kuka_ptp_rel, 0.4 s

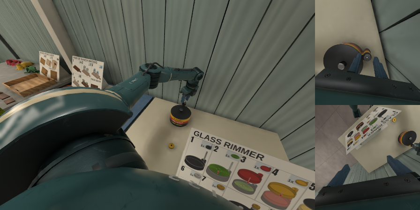R joints 141 7 -124 62 -35 97 -138, 478 -61 1342, 0 0 -100, 0 100 0, 110. L joints 83 34 -98 47 84 -80 -82, 607 382 959, 1 18 -98, 99 -11 -1, 35. Torso joints 485. Base. Head 50 41. Camera 84 64 1421, 49 57 -66, 76 -65 0

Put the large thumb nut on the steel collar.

L: PTP_REL {A1 3.07, A2 7.94, A3 1.69, A4 19.39, A5 -0.15, A6 -6.16, A7 22.17}
L: GRIP(46.9)
